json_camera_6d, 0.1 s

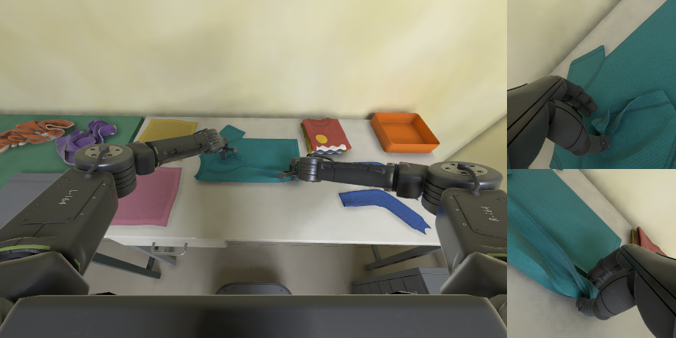R 154 25 746, 0 58 81, 2 -81 58, 16, tips 13 24 104, 17 52 105, 3 54 105, -10 54 102, -23 53 91. L -125 -65 814, 0 58 82, -2 82 -58, 36, tips 13 -15 104, 18 -63 105, 4 -63 105, -10 -64 102, -24 -66 92. Base. Head 0 54. Camera 1432, 0 -58 -81
{"right": {"position": [0.154, 0.025, 0.746], "rotation": [-1.000, -0.020, 0.015, 0.025, -0.811, 0.585], "gripper": 0.016, "thumb": [0.013, 0.024, 0.104], "index": [0.017, 0.052, 0.105], "middle": [0.003, 0.054, 0.105], "ring": [-0.010, 0.054, 0.102], "little": [-0.023, 0.053, 0.091]}, "left": {"position": [-0.125, -0.065, 0.814], "rotation": [1.000, 0.017, -0.014, -0.022, 0.815, -0.579], "gripper": 0.036, "thumb": [0.013, -0.015, 0.104], "index": [0.018, -0.063, 0.105], "middle": [0.004, -0.063, 0.105], "ring": [-0.010, -0.064, 0.102], "little": [-0.024, -0.066, 0.092]}, "base": [0.000, 0.000, 0.000], "head": [-0.002, 0.948]}

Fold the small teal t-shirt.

{"right": {"position": [0.154, 0.027, 0.744], "rotation": [-1.000, -0.019, 0.012, 0.023, -0.811, 0.585], "gripper": 0.009, "thumb": [0.013, 0.028, 0.104], "index": [0.017, 0.047, 0.105], "middle": [0.003, 0.050, 0.105], "ring": [-0.010, 0.050, 0.102], "little": [-0.023, 0.049, 0.091]}, "left": {"position": [-0.125, -0.065, 0.814], "rotation": [1.000, 0.017, -0.014, -0.022, 0.815, -0.579], "gripper": 0.036, "thumb": [0.013, -0.015, 0.105], "index": [0.018, -0.064, 0.105], "middle": [0.004, -0.064, 0.106], "ring": [-0.010, -0.063, 0.102], "little": [-0.024, -0.066, 0.092]}, "base": [0.000, 0.000, 0.000], "head": [-0.001, 0.948]}
